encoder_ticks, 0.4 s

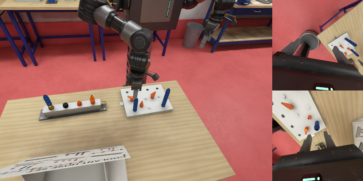R joints 102 27 -115 86 -72 12 76, 581 -254 171, -1 0 -100, 95 -31 -1, 42. L joints 138 26 -125 125 -57 29 -139, 430 198 337, 0 0 -100, 60 -80 0, 110. Torso joints 774. Base. Camera 1070 -437 729, -65 25 -72, 28 96 8
3209,2359,745,3026,1229,2188,2918,42,3619,2339,630,3468,1400,2377,468,110,774,0,0,2048

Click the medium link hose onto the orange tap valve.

3189,2345,744,3019,1244,2169,2913,42,3619,2341,629,3468,1400,2376,468,110,774,0,0,2048
